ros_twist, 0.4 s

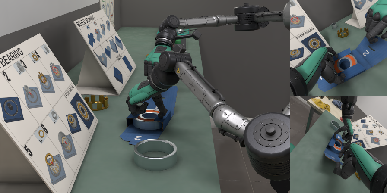R 513 -7 71, -1 12 -99, -1 99 12, 8, tips 17 31 105, 18 64 108, 6 43 75, -10 40 66, -21 39 59. L 503 149 39, -1 -34 -94, -100 1 1, 42, tips 14 -8 118, 15 -86 119, 6 -44 75, -10 -40 66, -21 -39 60. Base. Camera 161 1061 426, 34 -88 -32, -93 -36 -1

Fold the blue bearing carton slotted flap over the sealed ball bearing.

right_twist: {linear: {x: 0.008, y: -0.146, z: 0.027}, angular: {x: -0.04, y: 0.00, z: 0.00}}
right_gripper: {position: 0.007}
right_thumb: {thumb_x: -0.002, thumb_y: -0.009, thumb_z: 0.004}
right_index: {index_x: 0.000, index_y: 0.000, index_z: 0.000}
right_middle: {middle_x: 0.000, middle_y: 0.000, middle_z: 0.000}
right_ring: {ring_x: 0.000, ring_y: 0.000, ring_z: 0.000}
right_little: {little_x: 0.000, little_y: 0.000, little_z: 0.000}
left_twist: {linear: {x: 0.000, y: 0.000, z: 0.000}, angular: {x: 0.00, y: 0.00, z: 0.00}}
left_gripper: {position: 0.042}
left_thumb: {thumb_x: 0.000, thumb_y: 0.000, thumb_z: 0.000}
left_index: {index_x: -0.002, index_y: 0.000, index_z: 0.002}
left_middle: {middle_x: 0.000, middle_y: 0.000, middle_z: 0.000}
left_ring: {ring_x: 0.000, ring_y: 0.000, ring_z: 0.000}
left_little: {little_x: 0.000, little_y: 0.000, little_z: 0.000}
cmd_vel: {linear: {x: 0.000, y: 0.001}, angular: {z: 0.001}}
